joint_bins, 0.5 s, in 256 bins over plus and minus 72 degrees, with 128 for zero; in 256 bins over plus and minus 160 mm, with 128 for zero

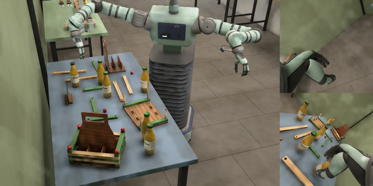R joints 110 110 -107 87 151 -64 -30, 486 -511 182, 0 0 -100, 84 54 1, 44, tips 13 11 104, 18 67 105, 3 67 105. L joints 27 86 0 119 97 -120 118, 472 445 162, 0 0 -100, -70 -72 0, 34, tips 13 -16 104, 18 -63 106, 3 -63 105. Torso joints 177. Base. Camera 2094 238 1019, -82 -19 -54, -22 97 -1

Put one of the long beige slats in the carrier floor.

106 121 118 127 143 158 92 137 128 128 128 128 128 128 128 128 128 128 128 128 128 128 128 128 109 128 128 128 128 128 128 128 128 128 128 128 128 128
